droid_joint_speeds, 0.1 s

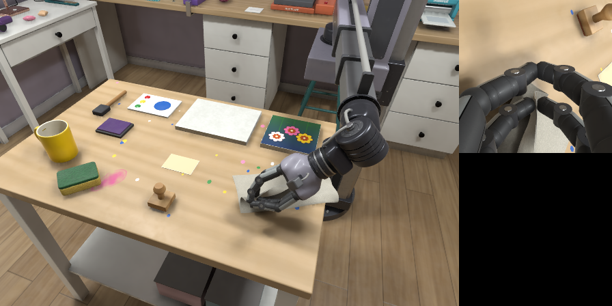R joints -95 181 171 -46 -81 116, 153 882 827, 69 21 -69, 71 -38 59, 0, tips 18 -4 148, 18 7 148, -18 8 148, -18 -8 148. Torso joints 666. Camera 72 1314 1340, 24 -71 -66, -94 -33 1

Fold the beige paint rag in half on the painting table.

[0.01, -0.061, -0.061, -0.22, 0.43, 0.52, 1.00, 0.000, 0.000, 0.000, 0.000, 0.000, 0.000, 0.000, 0.000, 0.000, 0.000, 0.000, 0.000, -0.001]
